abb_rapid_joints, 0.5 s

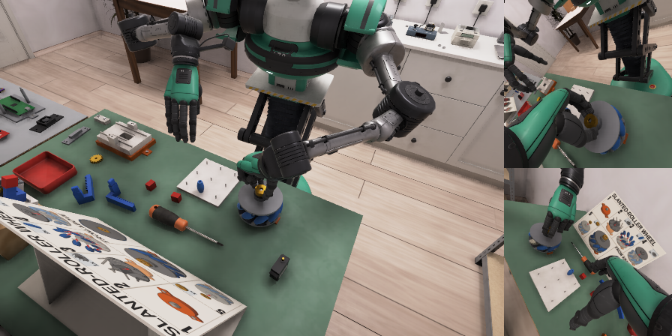R joints 73 54 -57 129 60 -82 43, 453 -102 987, 1 0 -100, 91 42 0, 96, tips 15 -12 123, 21 106 124, 4 106 125, -13 107 122, -28 104 102. L joints 82 32 -70 70 110 -97 -91, 513 118 912, 1 0 -100, 64 77 0, 26, tips 15 -26 124, 24 -67 126, 6 -67 126, -10 -40 66, -21 -39 60. Torso joints 230. Base. Camera 935 265 1408, -66 -28 -69, -42 91 4
T_ROB_R: MoveAbsJ [72.7,54.0,-56.9,129.3,59.9,-81.6,43.1], vmax, fine, tool0;
T_ROB_R: g_MoveTo 96.0;
T_ROB_R: Set_thumb [15.0,-12.0,123.1];
T_ROB_R: Set_index [21.1,105.7,124.2];
T_ROB_R: Set_middle [4.0,106.2,125.3];
T_ROB_R: Set_ring [-12.5,106.7,121.6];
T_ROB_R: Set_little [-28.1,104.4,102.2];
T_ROB_L: MoveAbsJ [82.1,32.1,-70.3,70.1,110.5,-97.0,-90.7], vmax, fine, tool0;
T_ROB_L: g_MoveTo 26.4;
T_ROB_L: Set_thumb [15.3,-25.6,124.5];
T_ROB_L: Set_index [23.8,-66.6,125.9];
T_ROB_L: Set_middle [6.3,-67.4,125.5];
T_ROB_L: Set_ring [-9.5,-40.3,65.6];
T_ROB_L: Set_little [-21.1,-39.0,59.8];
Set_torso [230.3];
Set_base [0.0,0.0,0.0];

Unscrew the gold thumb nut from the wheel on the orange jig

T_ROB_R: MoveAbsJ [72.6,54.1,-56.9,129.4,60.0,-81.4,43.1], vmax, fine, tool0;
T_ROB_L: MoveAbsJ [84.3,26.5,-72.4,63.3,109.5,-105.6,-103.7], vmax, fine, tool0;
T_ROB_L: g_MoveTo 7.6;
T_ROB_L: Set_thumb [16.7,-46.9,118.6];
T_ROB_L: Set_index [22.1,-55.6,123.2];
T_ROB_L: Set_middle [6.3,-58.1,122.3];
T_ROB_L: Set_ring [-9.5,-40.3,62.6];
T_ROB_L: Set_little [-21.1,-39.0,56.8];
